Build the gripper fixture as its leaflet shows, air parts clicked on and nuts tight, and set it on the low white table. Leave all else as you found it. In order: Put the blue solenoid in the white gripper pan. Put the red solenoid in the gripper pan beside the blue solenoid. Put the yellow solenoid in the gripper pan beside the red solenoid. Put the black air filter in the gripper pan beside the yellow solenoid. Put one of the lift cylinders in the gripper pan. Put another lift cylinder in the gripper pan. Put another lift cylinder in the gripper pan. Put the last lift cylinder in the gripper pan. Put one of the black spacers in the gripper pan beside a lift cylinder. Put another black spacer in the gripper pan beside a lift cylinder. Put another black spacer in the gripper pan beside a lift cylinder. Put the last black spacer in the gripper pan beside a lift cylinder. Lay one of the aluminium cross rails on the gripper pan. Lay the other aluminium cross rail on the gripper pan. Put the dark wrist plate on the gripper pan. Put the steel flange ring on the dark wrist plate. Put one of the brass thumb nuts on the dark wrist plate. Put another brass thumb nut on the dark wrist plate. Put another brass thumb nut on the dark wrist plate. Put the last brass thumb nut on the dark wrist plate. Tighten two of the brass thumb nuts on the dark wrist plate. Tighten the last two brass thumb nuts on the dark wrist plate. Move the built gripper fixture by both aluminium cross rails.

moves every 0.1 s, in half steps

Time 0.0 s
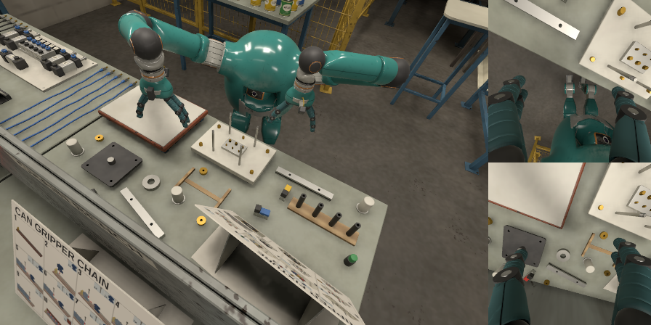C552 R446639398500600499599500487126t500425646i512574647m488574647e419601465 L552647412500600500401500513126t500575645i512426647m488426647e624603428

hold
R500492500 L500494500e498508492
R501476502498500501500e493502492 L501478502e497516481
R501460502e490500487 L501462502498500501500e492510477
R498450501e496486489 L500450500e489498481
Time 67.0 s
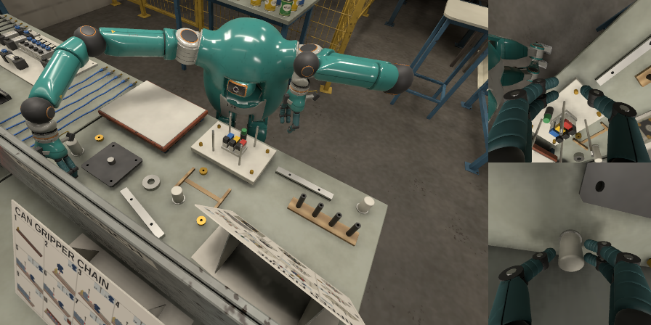C552 R363681365491595471596500472041t500471645i512529646m488529646e380612455 L550652415500600500522500402032t500525645i512475647m488476646e624603420

R500504500
Ri500501500m500501500
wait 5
Rt500508500i500492500m500492500
Rt500511500i500489500m500489500
Rt500511500i500489500m500489500
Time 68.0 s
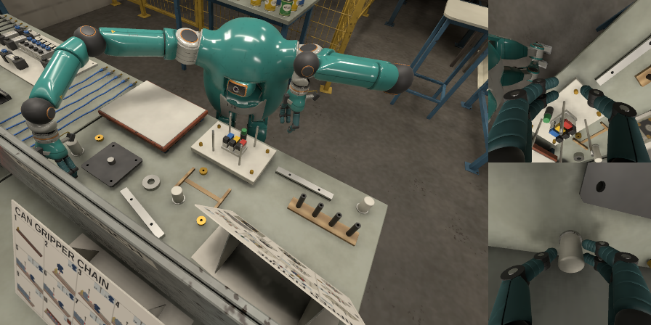C552 R363681365491595471596500472033t500475645i512525646m488525646e380612455 L550652415500600500522500402032t500525645i512475647m488476646e624603420

Rt500501500i500499500m500499500
Rt500509496i500494497m500493497
Rt500519492i500487495m500486495
Rt500524489i500483493m500482493
Rt500520492i500486495m500484495
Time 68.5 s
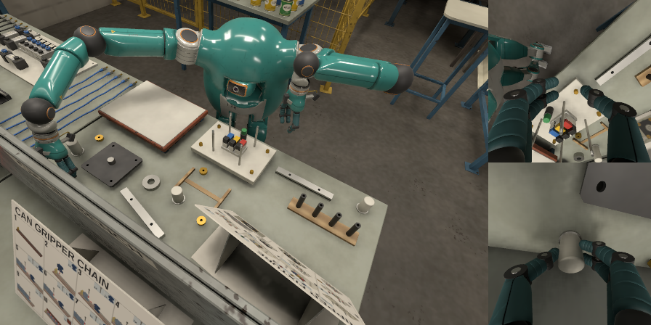C552 R363681365491595471596500472027t500478644i512522646m488523646e380612455 L550652415500600500522500402032t500525645i512475647m488476646e624603420

Rt500516495i500487497m500486496
hold
R500492500
R502478499500498500500t500516494
R511460499500492500500
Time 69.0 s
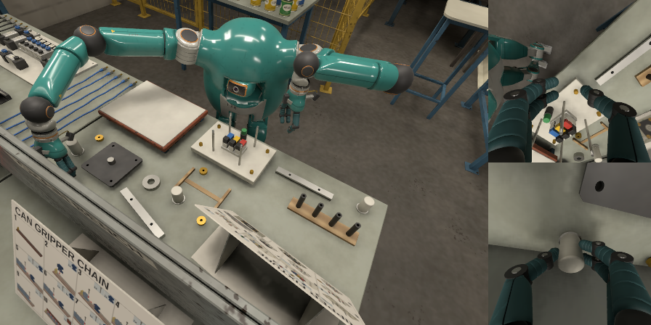C552 R363679365492595471596500472028t500478645i512522646m488523646e380612455 L550652415500600500522500402032t500525645i512475647m488476646e624603420

R526448502502480499500
R553450505502468499500t500518493i500487495m500485495
R582460507500460500500t500520492i500485495m500483495
R602474507500454500500t500523491i500483494m500481494
R618484508500450500500t500524489i500482493m500480493
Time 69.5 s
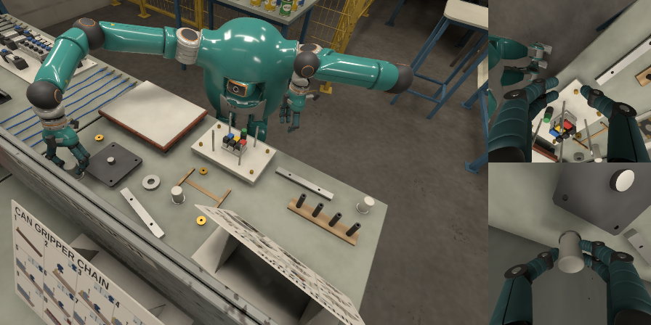C552 R380668366501595470600500503027t500478645i512521646m488522646e380608459 L550652415500600500522500402032t500525645i512475647m488476646e624603420

R623490507500450500500
R623492507502448499500t500523490
R623492512502448499500e509490483
R623490519499448498500
R619490530499448498500
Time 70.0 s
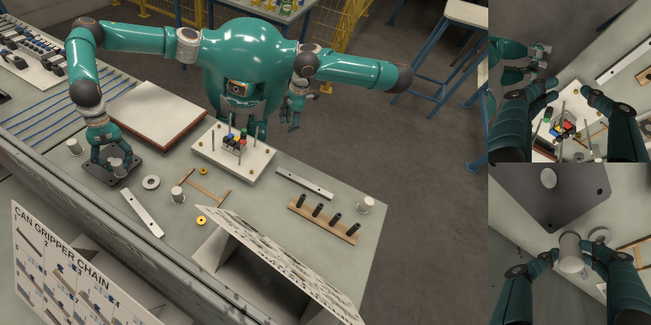C552 R415665369514595474587501550027t500478645i512521646m488523646e381606456 L550652415500600500522500402032t500525645i512475647m488476646e624603420

R614494544502450499500
R607492557502450499500
R600490568502448499500
R595490577502448499500
R593492581502448499500e504490495
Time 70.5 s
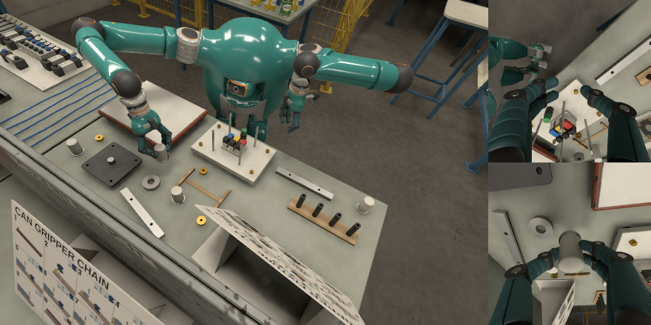C552 R444663386524596484553501585027t500478645i512521646m488523646e382605454 L550652415500600500522500402032t500525645i512475647m488476646e624603420

R590492580501450497500e511488487
R585494574502454499500
R574498564502458499500
R564502554502464499500
R551510543499472498500
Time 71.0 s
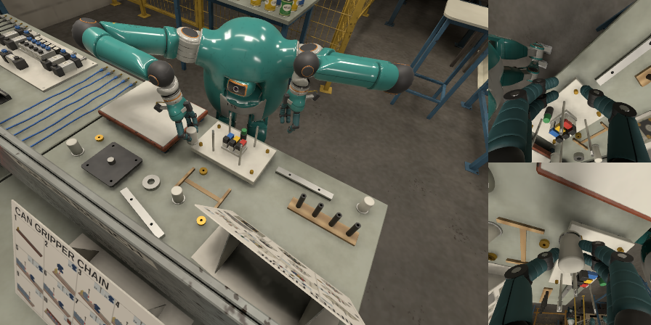C552 R467662406529596496513500599027t500478645i512521646m488523646e386604448 L550652415500600500522500402032t500525645i512475647m488476646e624603420

R532520528499480498500
R515524515502488499500
R506518506
R502510499500498500500
hold
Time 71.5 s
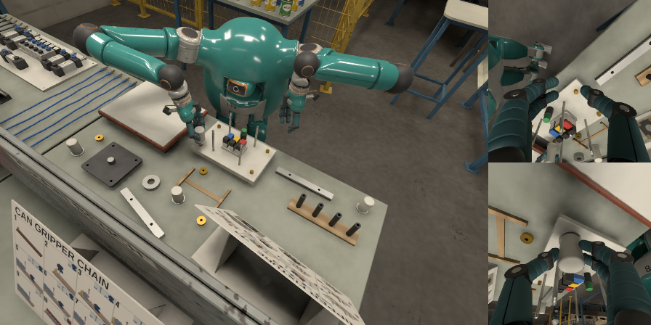C552 R471667410530596499503500600027t500478645i512521646m488523646e387606445 L550652415500600500522500402032t500525645i512475647m488476646e624603420

R500500500
hold
hold
R500498496502500499500
R500498491
R501500493
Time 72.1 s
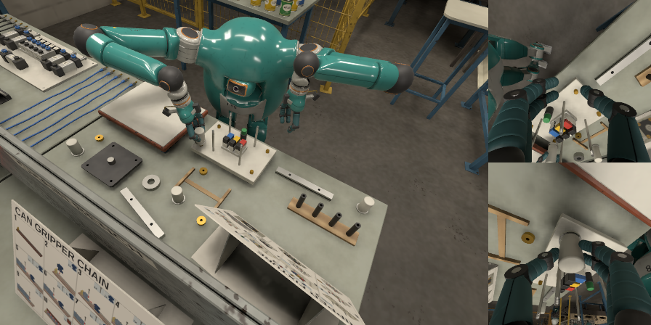C552 R471667409530595499503500600027t500478645i512521646m488523646e387606444 L550652415500600500522500402032t500525645i512475647m488476646e624603420

R499504498
hold
hold
hold
R502502499
R501506502
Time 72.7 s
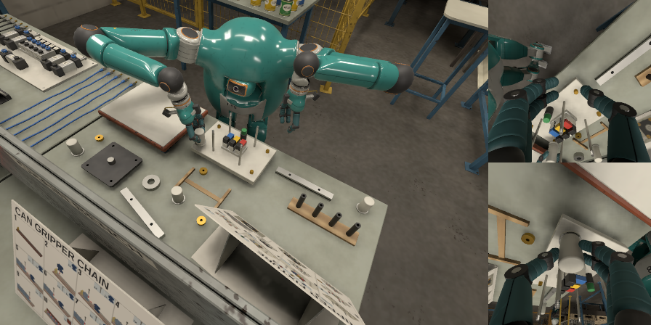C552 R472668409530595499503500600027t500478645i512521646m488523646e388606444 L550652415500600500522500402032t500525645i512475647m488476646e624603420

R501510502
R500510500
R500510500
R500510500
R500510500
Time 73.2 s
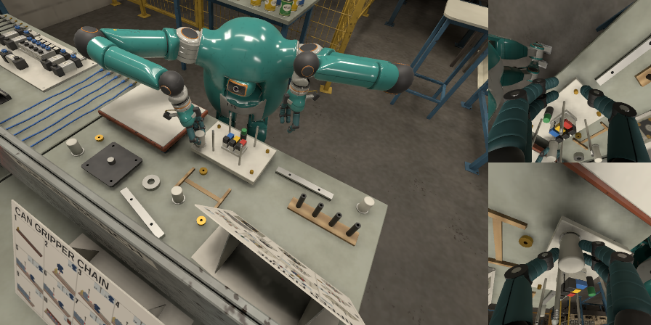C552 R472671409530595499503500600027t500478645i512521646m488523646e388608444 L550652415500600500522500402032t500525645i512475647m488476646e624603420

R500512500
R500512500
R500512500
R498516501e503500498
R498520501
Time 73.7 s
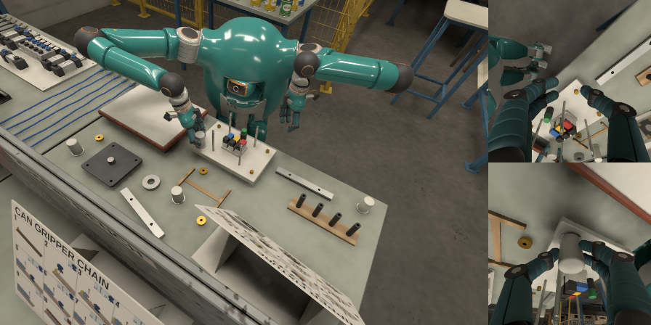C552 R472672409530595499503500600027t500478644i512521645m488522646e388608443 L550652415500600500522500402032t500525645i512475647m488476646e624603420

R498524501503500501500
R498526501
R497500499500500500500
hold
R500502500
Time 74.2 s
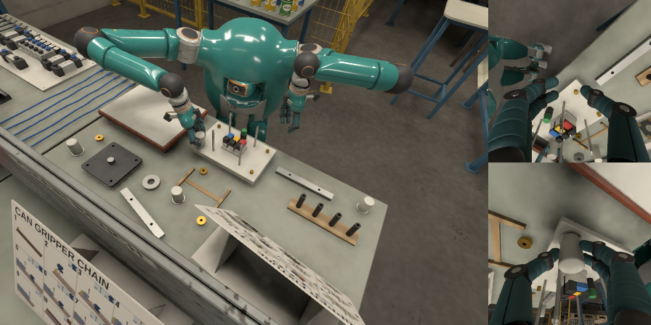C552 R472672409531595499502500600027t500478644i512522645m488523646e387608444 L550652415500600500522500402032t500525645i512475647m488476646e624603420

hold
R500502500501500502500
hold
R498500501 L500502500
R498496501
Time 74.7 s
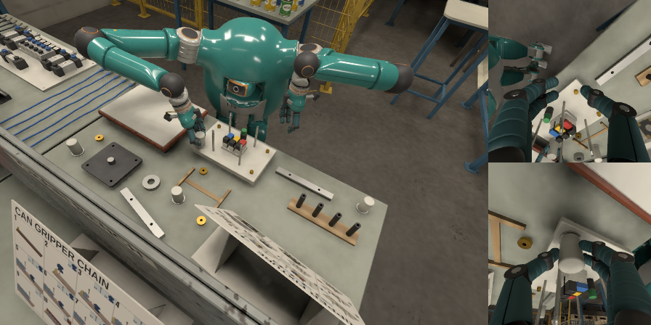C552 R472672409530595500503500600027t500478644i512521645m488523646e388608443 L550652415500600500522500402032t500525645i512475647m488476646e624603420

R498492501
hold
hold
R500500500
hold
R498498501
hold
R500500500
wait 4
Rt500512496i500491498m500490497
Rt500501500i500499500m500499500
Rt500498500i500501500m500501500
Rt500497500i500503500m500503500
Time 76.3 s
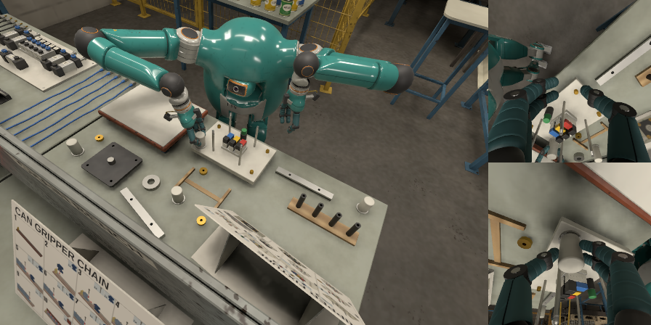C552 R472672409530595500503500600031t500476645i512523646m488524647e388608443 L550652415500600500522500402032t500525645i512475647m488476646e624603420

Rt500497500i500504500m500504500
Rt500492500i500508500m500508500
Rt500488500i500512500m500511500
hold
hold
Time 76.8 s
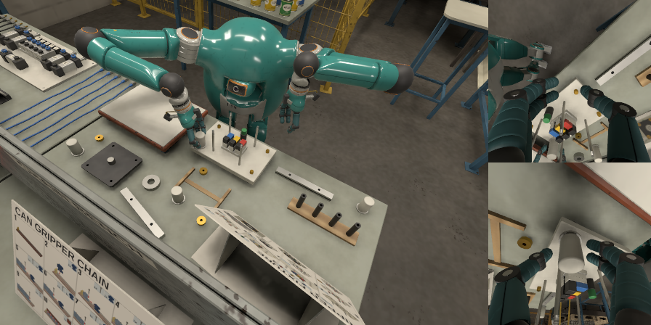C552 R472672409530595500503500600054t500464645i512534646m488535647e388608443 L550652415500600500522500402032t500525645i512475647m488476646e624603420

Rt500497501
hold
hold
R500488500
R498468501501502502500
R497444499500504504500
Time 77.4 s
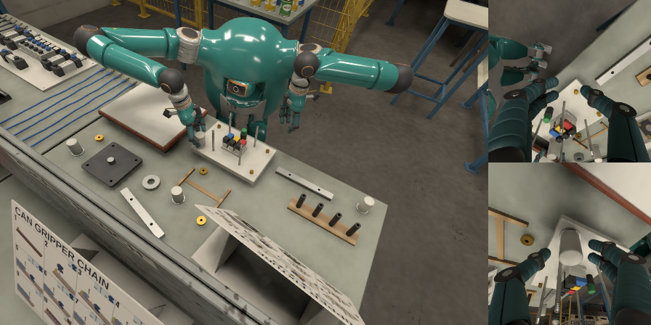C552 R471667409529596499504499600057t500462646i512536646m488536647e388606444 L550652415500600500522500402032t500525645i512475647m488476646e624603420

R499426498499506507500i500501501
R499414482501508511500
R493408454502510512500
R485436424501512513500e536472466
R478486398502512515500e539490455
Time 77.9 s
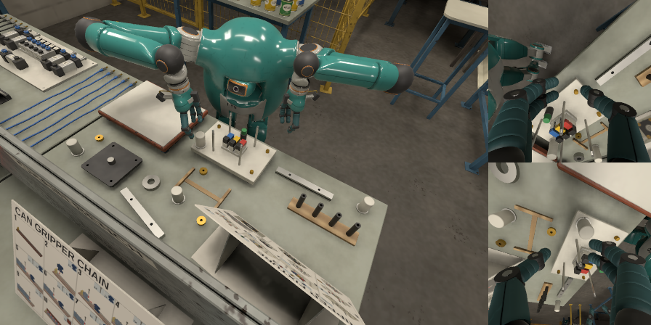C552 R469647396519598498513500599058t500462646i512537647m488536647e394598439 L550652415500600500522500402032t500525645i512475647m488476646e624603420

R475524384502512515500e545506445
R475540381502514515500
R475544386501512513500
R478546394501512513500
R480544406500510512500
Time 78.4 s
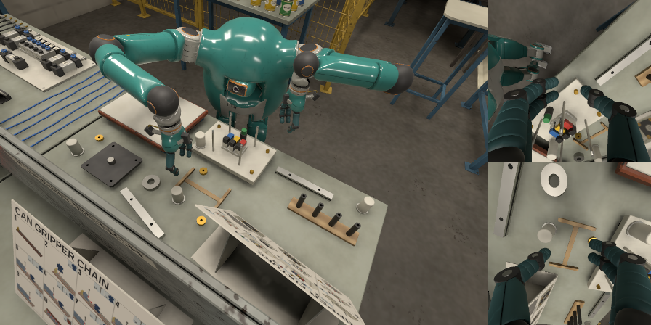C552 R462658366506600500524499597058t500462646i512537647m488536647e407603424 L550652415500600500522500402032t500525645i512475647m488476646e624603420

R483544420500508512500
R488542441499506510500
R491540464498506505500
R495534482499504503500
R498522492
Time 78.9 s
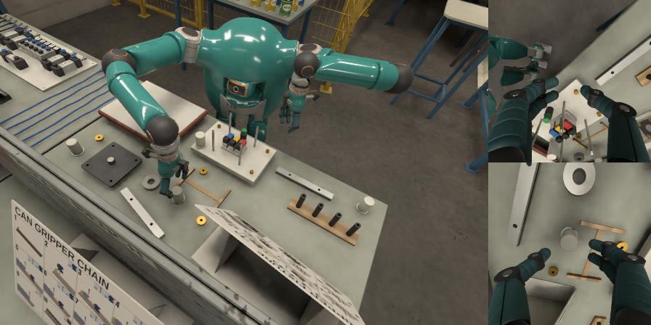C552 R460668355501600501529499596058t500462646i512537647m488536647e416609417 L550652415500600500522500402032t500525645i512475647m488476646e624603420

R501510497498500501500
hold
R500502500
hold
hold
R498510501500510500500t500505500i500495500m500495500
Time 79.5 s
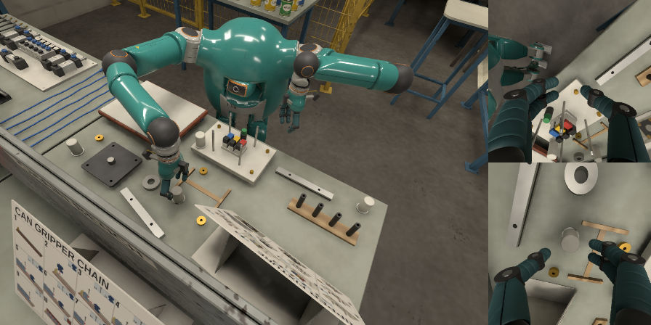C552 R460669354500600500530500595058t500462646i512537647m488536647e417609416 L550652415500600500522500402032t500525645i512475647m488476646e624603420

R497520502500522500500
R498530501500530500500t500505500i500495500m500495500
R500536500500534500500t500503499i500497499
R500538500500524500500t500510498i500492499m500493499
R500536500500510500500t500504499i500497499m500498499
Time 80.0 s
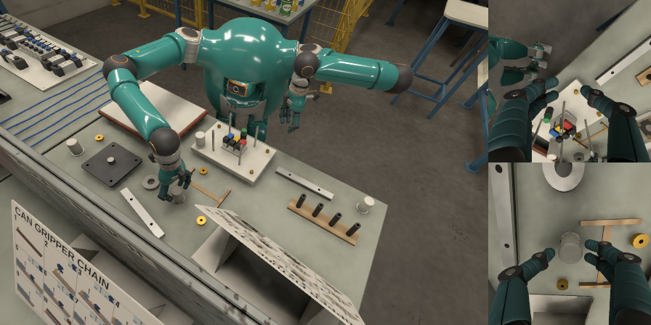C552 R459678355500600500552500585041t500471645i512529646m488529646e416612416 L550652415500600500522500402032t500525645i512475647m488476646e624603420

R500526500t500508499i500494499m500494499
R500516500t500496501i500502501m500502501
Rt500496501i500502501m500502501
hold
hold
hold
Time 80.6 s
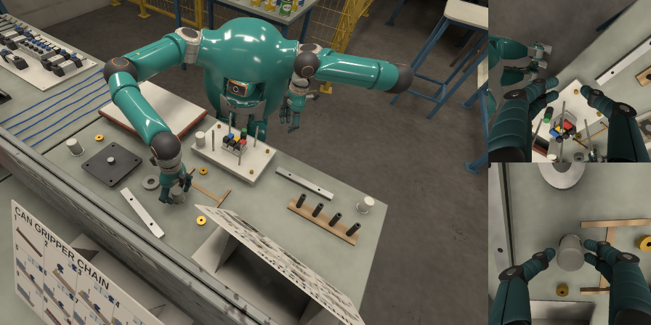C552 R459681355500600500552500585043t500469645i512529647m488530647e416614416 L550652415500600500522500402032t500525645i512475647m488476646e624603420

R500500500498502501500t500504500i500495500m500496500 L508484493500496500500t500505500i500496500m500496500
Rt500512500i500488500m500488500 L519472480500488500500t500513500i500488500m500488500
Rt500512500i500487500m500488500 L543484458500474500500t500512500
Rt500502499i500497499m500498499 L567502435500460500500
Rt500509496i500492497m500493497 L583514422500454500500
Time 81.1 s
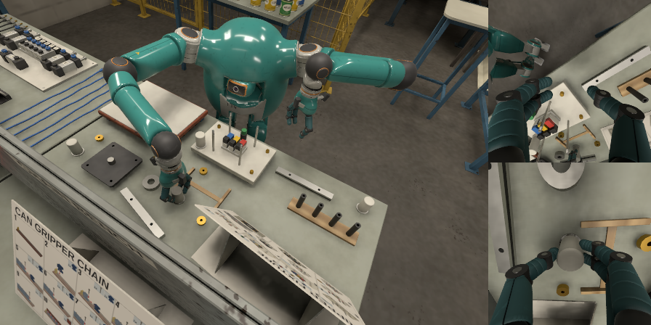C552 R459681355500600499553501585030t500476646i512522648m488523647e416614416 L559649406499600500540501408054t500537645i512465647m488465646e630603427

Rt500519492i500485494m500486495 L586520420499452498500
Rt500526489i500481493m500481494 L585522419499450498500
R500496500t500524490i500481493m500482494 L587522418499448498500
R502484499t500524490i500480493m500481494 L587522418499450498500
R505470502500498500500m500481493 L586520416497450499500e506506506
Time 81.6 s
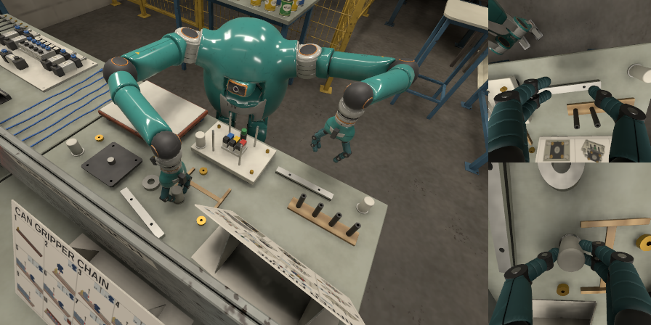C552 R459680355500600499553501585027t500478645i512522646m488521646e416614416 L583655384499600501578501437057t500538645i512464647m488464646e637607434

R521460509500492500500 L586520416497450499500e498502497
R541454516500486500500e515470498 L587522418499450498500
R562450525501480502500 L581522423499454498500
R577444528501476502500 L574522427497456499500
R585444533502474499500 L562526438497462499500
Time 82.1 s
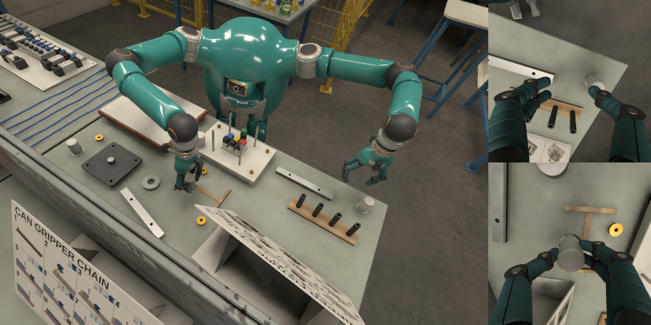C552 R472667360499600499540501592027t500478645i512522646m488521646e421606415 L606661362499600501597501478057t500538645i512464647m488464646e636609431

R590438535500472500500 L550526450497468499500
R591438536500472500500 L532528466499476498500
R594440537500472500500 L518530479499484498500
R593440535500472500500 L506522490
R594440537502472499500 L501514497
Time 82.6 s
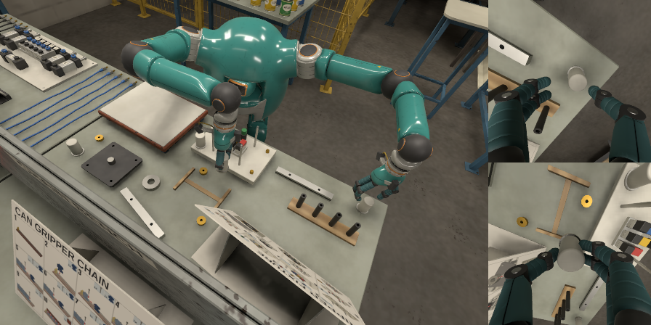C552 R498651370500600499514501599027t500478645i512522646m488521646e436598412 L615668354499600500600501497057t500538645i512464647m488464646e633613427

R596452538502474499500
R594474537500474500500
R573520528500474500500 L500500500
R546564518500476500500
R520580507500480500500
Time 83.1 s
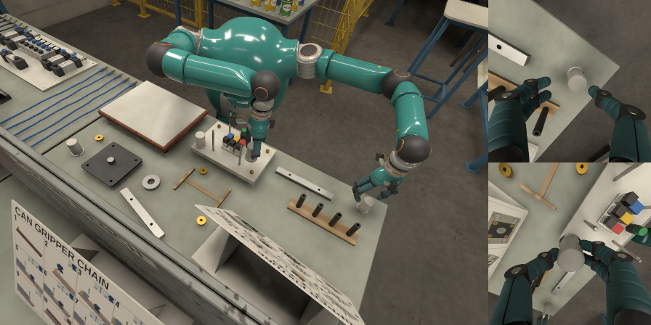C552 R519651379499600500489500599027t500478645i512522646m488521646e451598410 L615669354500600500600500497057t500538645i512464647m488464646e633613427

R505572502500482500500
R500558500500486500500e494524494
R500544500500492500500
R500526500501496497500
R500514500
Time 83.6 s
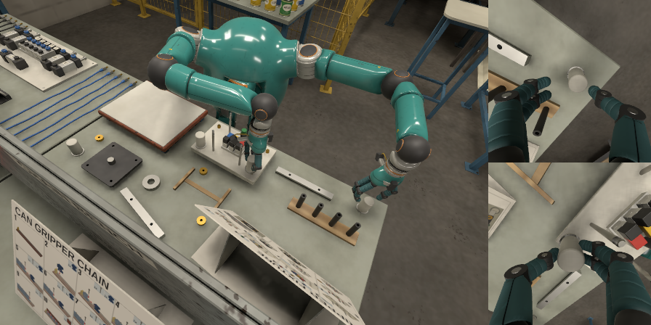C552 R520665379500600500478500598027t500478645i512522646m488521646e451605408 L614669354500600500600500497057t500538645i512464647m488464646e633613427

R497504499500500500500
R500500500
hold
hold
R505504504
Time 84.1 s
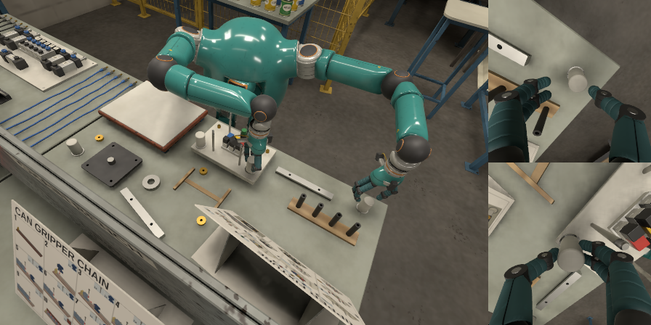C552 R520666379500600500478500598027t500478645i512522646m488521646e451605408 L614669354500600500600500497057t500538645i512464647m488464646e633613427

R509508509502500499500
R507510508
hold
R500502500
hold
hold
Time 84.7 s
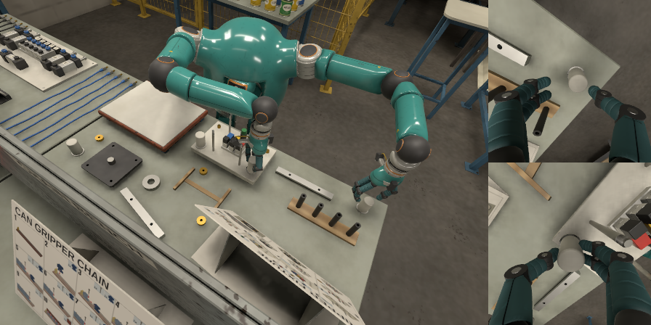C552 R521668380500600500478500598027t500478645i512522646m488521646e451606408 L614669354500600500600500497057t500538645i512464647m488464646e633613427

R500502500
R500508500502500499500
R500510500
R500510500
R500510500
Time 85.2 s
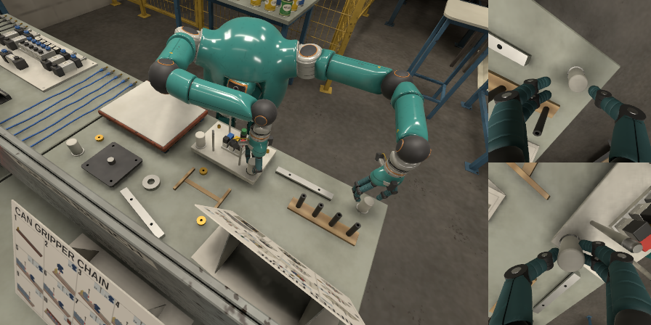C552 R521670380501600501478499598027t500478645i512522646m488521646e451608407 L614669354500600500600500497057t500538645i512464647m488464646e633613427

R500512500
R500510500
R500510500
R500510500
R500512500
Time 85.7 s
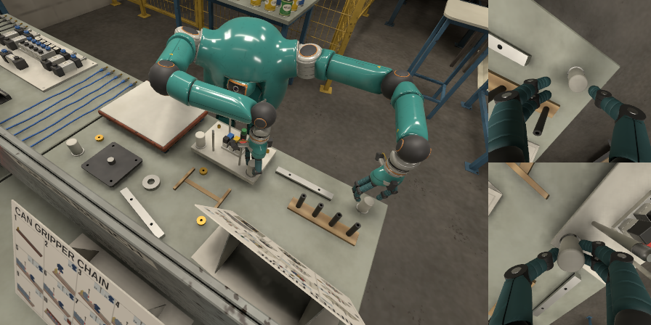C552 R521672380501600501478499598027t500478645i512522646m488521646e451609407 L614669354500600500600500497057t500538645i512464647m488464646e633613427

R500518500
R500522500
R500526500
R500528500
R501500497500500500500 L501502497
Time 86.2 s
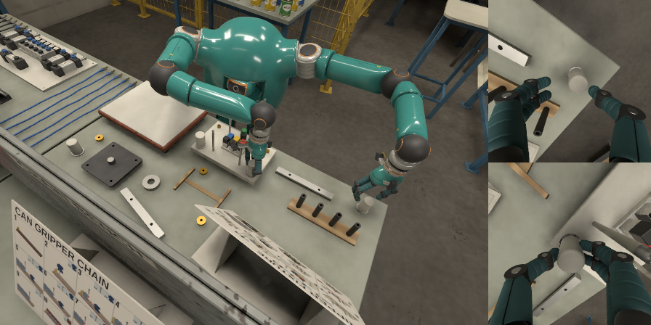C552 R521673380501600501478500598026t500478644i512522646m488521646e451609407 L614669354500600500600500497057t500538645i512464647m488464646e633613427

R500500500
R502504499500500500500
hold
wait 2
R500502500
R500498500
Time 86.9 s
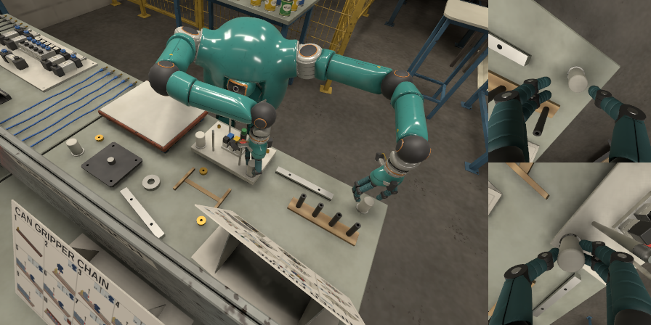C552 R521672380501600501478499598027t500478644i512522646m488521646e451609407 L614669354500600500600500497057t500538645i512464647m488464646e633613427

R500494500
hold
R500494500500500500500
hold
hold
R500500500
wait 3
Rt500515495i500487496m500488497 L511508499500490500500t500495500i500505500m500505500
Rt500503499i500498499m500498499 L521516500500478500500
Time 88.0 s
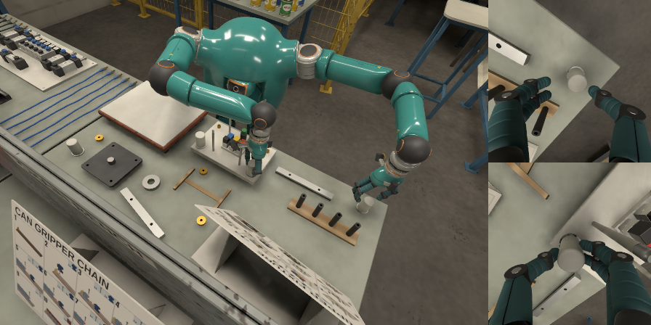C552 R521672380501600501478499598027t500478645i512522647m488522646e451609407 L615670354500600500600500500056t500537645i512464647m488464646e633613427

Rt500499500i500501500m500501500 L521528500500468500500t500495500i500505500
Rt500498500i500502500m500502500 L513538499499466498500m500502500
Rt500497500i500503500m500503500 L507542501499476498500t500491498i500507498m500507499
Rt500494500i500507500m500506500 L501538502500490500500t500497500i500503500m500502500
Rt500493500i500507500m500507500 L500528500500496500500t500492499i500507499m500507499
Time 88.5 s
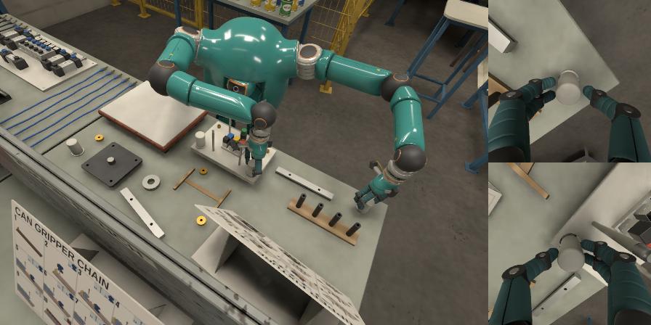C552 R521672380501600501478499598035t500474645i512526647m488526646e451609407 L619679354500600500597500523039t500528644i512472646m488472646e634616427

Ri500505500m500505500 L499516498t500503501i500498501m500498501
Ri500502500
hold
hold
hold
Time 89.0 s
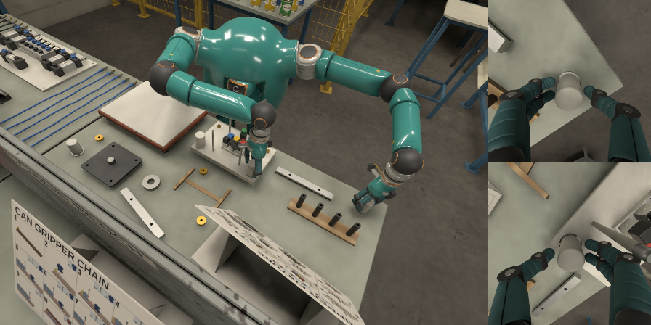C552 R521672380501600501478499598045t500468645i512531647m488530646e451609407 L619681354500600500597500523043t500531645i512471647m488470647e634617427

R500480500500502500500t500495501i500505500m500505500 L501500502t500496500i500505500m500505500
R500456500500504500500t500494501i500506500m500506500 Lt500488500i500512500m500513500
R500434500500510500500 L500500500501500502500i500512500
R500418500500516500500 Lt500498500i500501500m500502500
R500398500500522500500 Lt500494498i500505498m500505498
